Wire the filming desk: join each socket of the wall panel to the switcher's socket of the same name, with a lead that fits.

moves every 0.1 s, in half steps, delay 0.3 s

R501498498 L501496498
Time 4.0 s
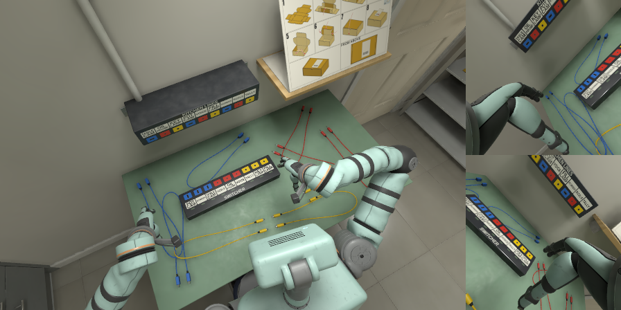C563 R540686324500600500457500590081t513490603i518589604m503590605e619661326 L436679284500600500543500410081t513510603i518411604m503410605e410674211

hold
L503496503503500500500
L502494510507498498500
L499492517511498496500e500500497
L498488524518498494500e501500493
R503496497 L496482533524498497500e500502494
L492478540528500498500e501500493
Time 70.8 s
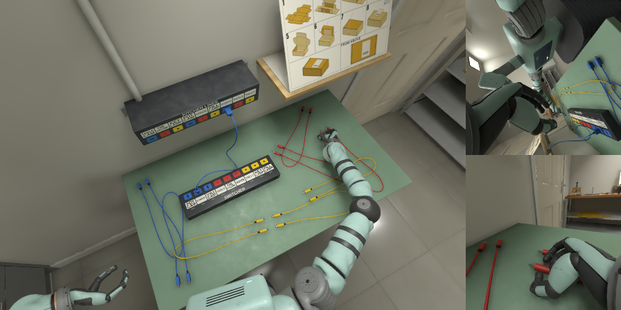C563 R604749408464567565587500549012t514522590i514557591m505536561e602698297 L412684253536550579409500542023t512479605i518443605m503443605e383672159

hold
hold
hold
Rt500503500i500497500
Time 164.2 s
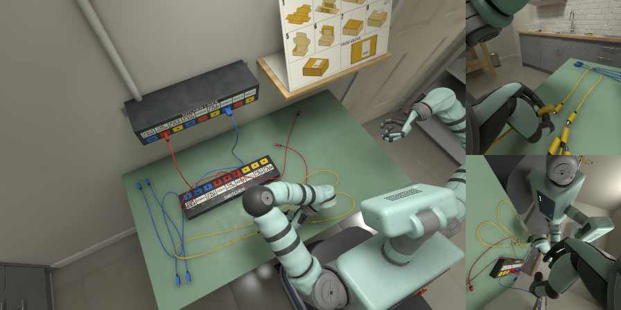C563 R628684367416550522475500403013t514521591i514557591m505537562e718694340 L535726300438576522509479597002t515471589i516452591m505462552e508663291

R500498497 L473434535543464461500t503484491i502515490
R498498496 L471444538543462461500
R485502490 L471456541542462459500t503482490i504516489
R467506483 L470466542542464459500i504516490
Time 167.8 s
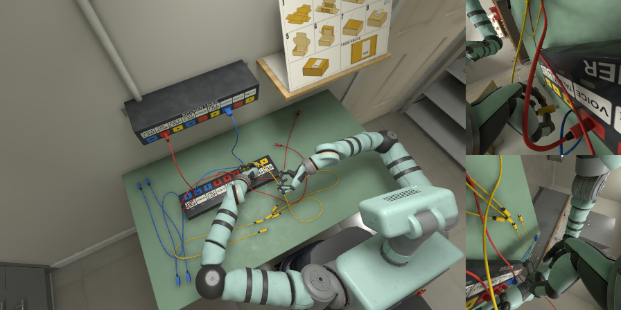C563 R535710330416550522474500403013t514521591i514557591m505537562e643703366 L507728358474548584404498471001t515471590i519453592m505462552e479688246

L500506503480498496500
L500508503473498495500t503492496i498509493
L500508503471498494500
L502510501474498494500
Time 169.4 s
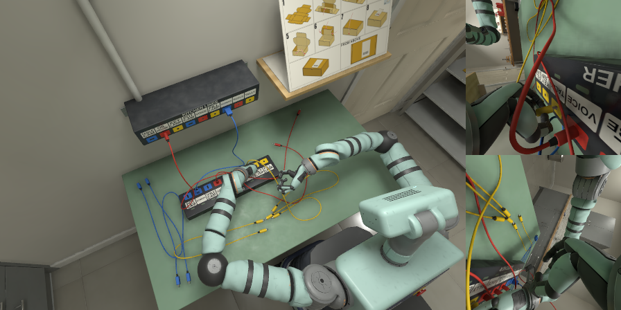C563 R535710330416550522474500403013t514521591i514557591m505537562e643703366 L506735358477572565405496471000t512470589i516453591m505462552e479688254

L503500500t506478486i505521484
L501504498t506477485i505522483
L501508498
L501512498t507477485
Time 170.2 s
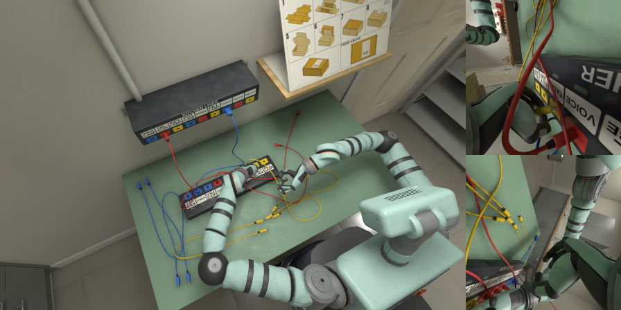C563 R535710330416550522474500403013t514521591i514557591m505537562e643703366 L507736359477572565404496471000t510469589i516455590m505462551e479689255

L495502496t508478485i504518485
L503486497t508482490i503514490
L507482498t508483492i503511492
L506486500t508483491i503511491
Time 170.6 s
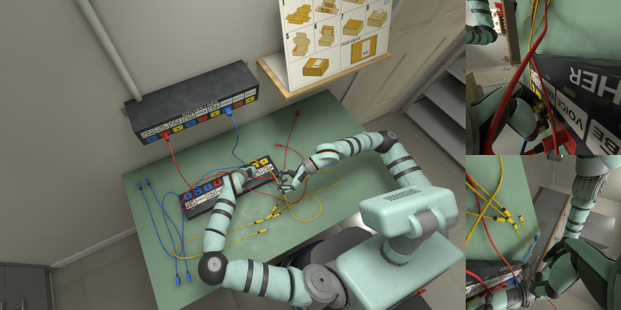C563 R534710330416550522474500403013t514521591i514557591m505537562e643703366 L506739358477572565405496471000t510463587i517463587m505461551e479689255

R503498500 Li503512489
Lt508483489
hold
hold
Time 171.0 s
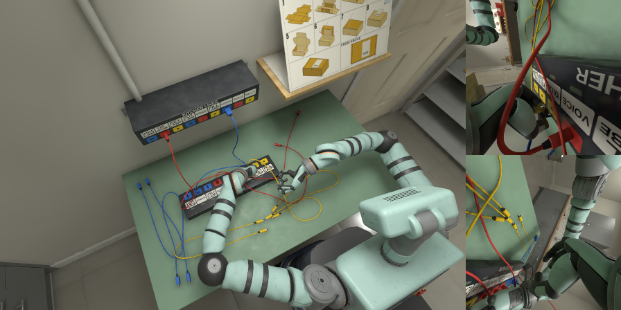C563 R535710330416550522474500403013t514521591i514557591m505537562e643703366 L506737358477572565405496471000t510463589i517463589m505461552e479689254

R519492503 L505494491
R538488511 L510492482
R564480523 L514490468
R588472532 L519486453
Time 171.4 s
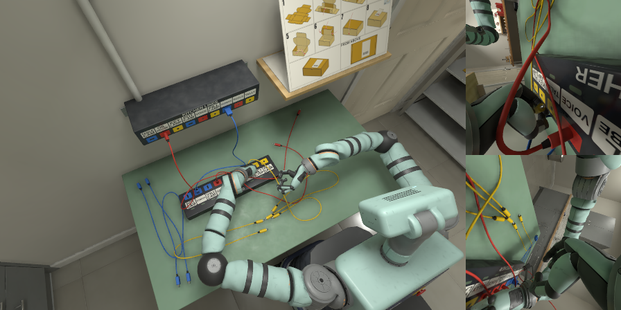C563 R536710330416550523474500403013t514521591i514557591m505537562e644702366 L506737358477572565405496471000t510463589i517463589m505461552e479688254

R606468539 L528474442t508482488i503513487
R613466543 L535462440497502500500t509480485i504515485
R616466542 L553448453494506500500t510478483i505516483
R617466544 L568434471493510499500t510478482i505517482
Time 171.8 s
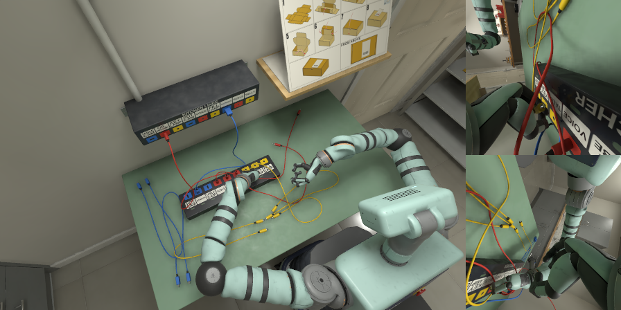C563 R554705338416550523474500403013t514521591i514557591m505537562e662702367 L510733348476572565405496470000t510462589i517463589m505461552e479685245

R616466545 L585428493491512498500
R616466545 L598428511488514498500t510478482e510476566
R616466545 L603434524488514498500t510479483i504513485e518474588
R616464545 L608444533488514498500t509482487i503510490e527472601
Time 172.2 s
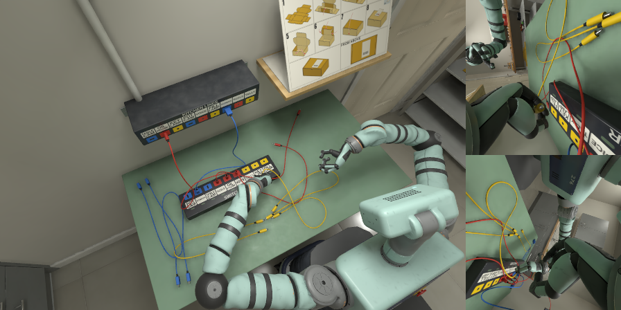C563 R579697348416550523474500403013t514521591i514557591m505537562e687701362 L524721342481575563403495477000t509462589i518466588m505461551e480680244

R617464544500498500500 L609454542491512498500t508484489i501504498m500501502
R616466542 L609464544491512498500t508483487i501504498
R607468540 L609476547491512498500t509481485i502506495
R595470536e533476460 L610484553491512498500t510480481i502508491
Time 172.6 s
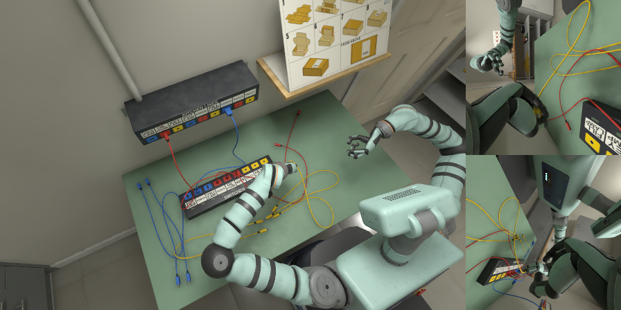C563 R605690358416550522474500403013t514521591i514557591m505537562e708697350 L548708349488581558401494487000t510460589i519471583m505462551e486673265

R570476525 L607496556491512498500t511479480i503509490
R544484516 L606508557493512496500
R522490505 L601520556494512498500e587512583
L597534555493512499500
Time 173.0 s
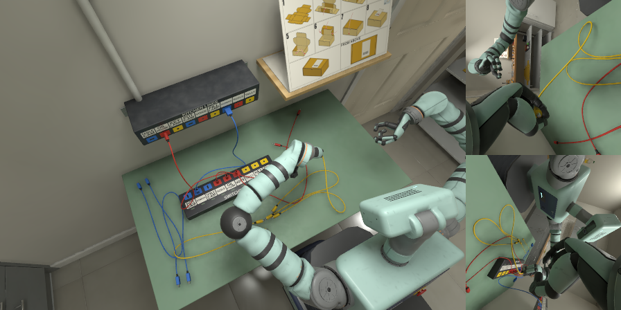C563 R625685366416550522475500403013t514521591i514557591m505537562e717692339 L573706361493585552400494497000t510458590i519471583m505462551e501670289

L591550550491512498500i502508492
L582566545493512496500
L566580540494510498500
L551588530496508499500
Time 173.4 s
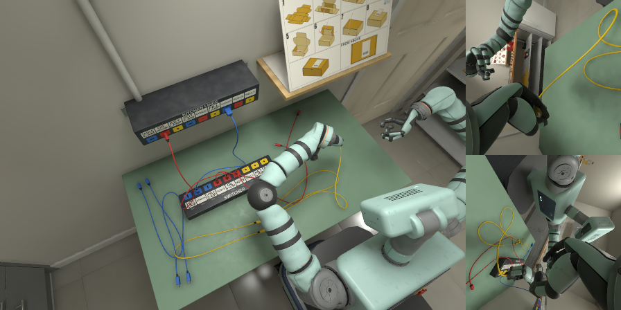C563 R628684367416550522475500403013t514521591i514557591m505537562e718690338 L595714374499589545400495507000t510458589i519472583m505462551e521675307

L533586517497506497500
L515576507500504497500
L504554501
L498530499t509482484i502505495m500500501
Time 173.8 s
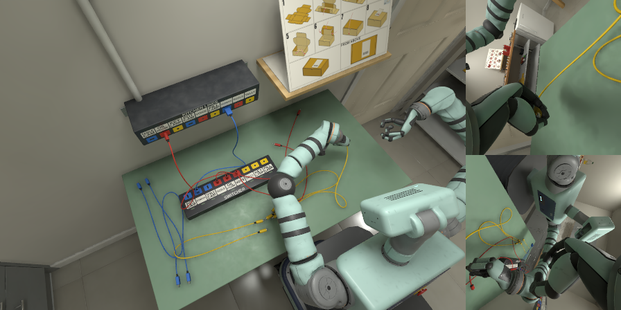C563 R628684368416550522475500403013t514521591i514557591m505537562e718690338 L608733381503592540401497514000t510458589i519472583m505462551e535688315

L497512497t508485488i501503498
hold
Li501503497
hold
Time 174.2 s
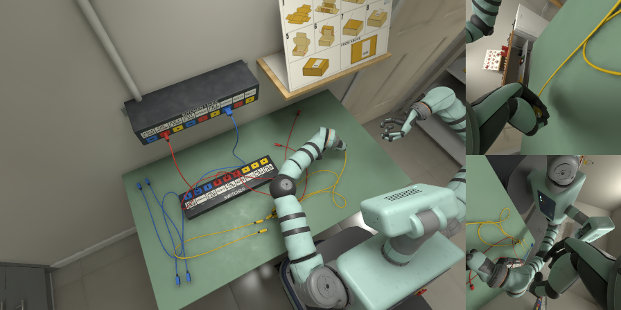C563 R628684367416550522475500403013t514521591i514557591m505537562e718690338 L609741382504591540401497515000t510458590i519472583m505461551e536693316

Lm500501501
Lt508485487
R500498494 L497496495
R498498493 L494496495
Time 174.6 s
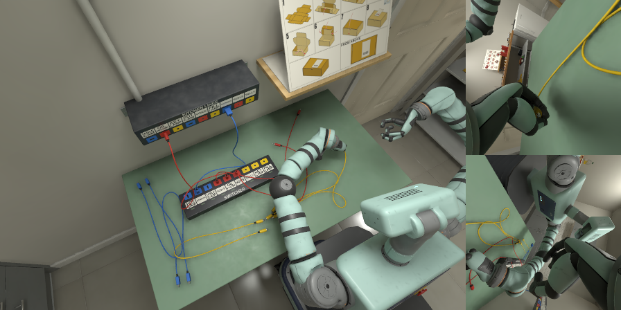C563 R628684367416550522475500403013t514521591i514557591m505537562e718690338 L609741382504591540401497515000t510458590i519471583m505461551e536693316

hold
R498498496
hold
hold
L498502496
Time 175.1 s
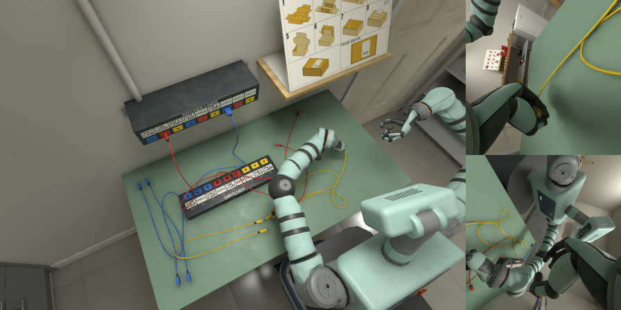C563 R628684367416550522475500403013t514521591i514557591m505537562e718690338 L608741381504591540401497515000t510458590i519471583m505461551e535693315

L498506496
L498512496
L500518497
L500516497
L498508496
